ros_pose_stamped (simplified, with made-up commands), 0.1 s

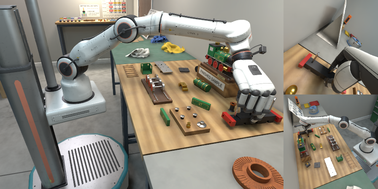R 574 -621 886, -1 -3 -100, -27 -96 4, 13, tips 22 41 176, 22 90 178, 9 62 100, -14 57 89, -30 57 80. Base. Camera -11 -928 1260, 39 78 -48, 90 -44 1
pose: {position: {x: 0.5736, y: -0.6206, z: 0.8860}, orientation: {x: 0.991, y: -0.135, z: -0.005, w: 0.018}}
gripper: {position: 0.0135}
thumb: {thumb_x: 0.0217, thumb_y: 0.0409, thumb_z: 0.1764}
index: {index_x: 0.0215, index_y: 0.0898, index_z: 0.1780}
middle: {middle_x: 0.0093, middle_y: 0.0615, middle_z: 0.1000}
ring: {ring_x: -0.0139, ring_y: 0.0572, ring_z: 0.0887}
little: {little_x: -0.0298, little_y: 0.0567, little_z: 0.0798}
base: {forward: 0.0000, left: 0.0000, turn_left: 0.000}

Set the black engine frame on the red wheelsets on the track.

pose: {position: {x: 0.5696, y: -0.6131, z: 0.9123}, orientation: {x: 0.993, y: -0.118, z: -0.003, w: 0.021}}
gripper: {position: 0.0000}
thumb: {thumb_x: 0.0236, thumb_y: 0.0652, thumb_z: 0.1687}
index: {index_x: 0.0254, index_y: 0.0656, index_z: 0.1695}
middle: {middle_x: 0.0092, middle_y: 0.0613, middle_z: 0.0963}
ring: {ring_x: -0.0139, ring_y: 0.0582, ring_z: 0.0847}
little: {little_x: -0.0298, little_y: 0.0577, little_z: 0.0768}
